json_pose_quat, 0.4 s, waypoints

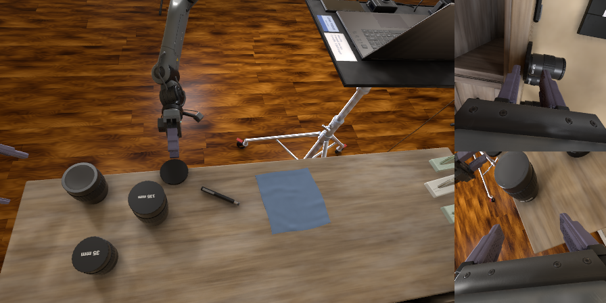R 525 -78 966, -1 63 -77, 95 -23 -20, 94. L 422 273 858, 100 -2 -5, 5 -2 100, 34. Camera 813 312 1515, -49 16 -86, 14 98 10
{"right": {"position": [0.525, -0.078, 0.966], "rotation": [0.274, -0.761, -0.555, -0.194], "gripper": 0.094}, "left": {"position": [0.422, 0.273, 0.858], "rotation": [0.485, 0.523, 0.504, 0.487], "gripper": 0.034}}

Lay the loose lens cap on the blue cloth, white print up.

{"left": {"position": [0.422, 0.272, 0.848], "rotation": [0.502, 0.503, 0.498, 0.498]}}
